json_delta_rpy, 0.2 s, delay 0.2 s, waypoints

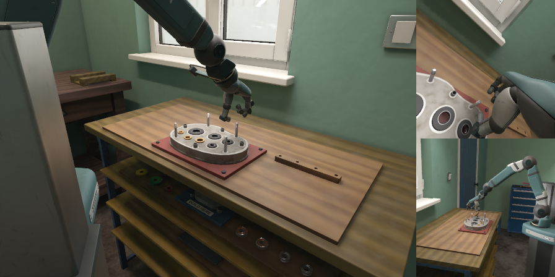R 283 -484 109, 0 0 -100, 39 -92 0, 32, tips 16 15 109, 16 79 109, 6 43 74. Base. Camera -421 -224 385, 88 -22 -41, -24 -97 1

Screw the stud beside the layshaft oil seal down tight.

{"arm": {"position": {"x": -25.9, "y": 63.4, "z": 56.3}, "rotation": {"roll": 0.2, "pitch": 0.0, "yaw": -0.7}, "thumb": {"thumb_x": -0.1, "thumb_y": -0.2, "thumb_z": 0.0}, "index": {"index_x": -0.3, "index_y": 0.1, "index_z": 0.0}, "middle": {"middle_x": 0.0, "middle_y": 0.0, "middle_z": 0.1}}}
